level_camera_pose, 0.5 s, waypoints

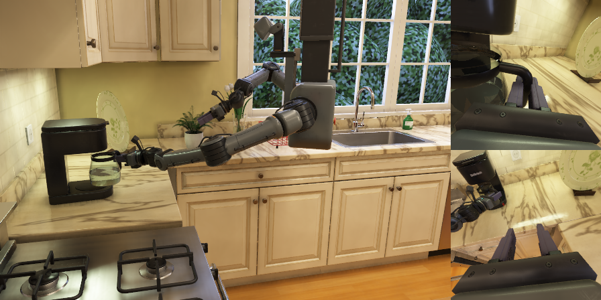R -122 330 1838, -86 49 -15, -17 0 99, 45. L -484 459 1609, -90 13 41, 41 -3 91, 16. Base. Camera 589, 0 25 97, 100 0 0
R469583710414549485483500599045 L379615652410513541541497591016 B500500500

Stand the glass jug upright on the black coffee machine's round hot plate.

R469582710 L368615649410513542542500591000
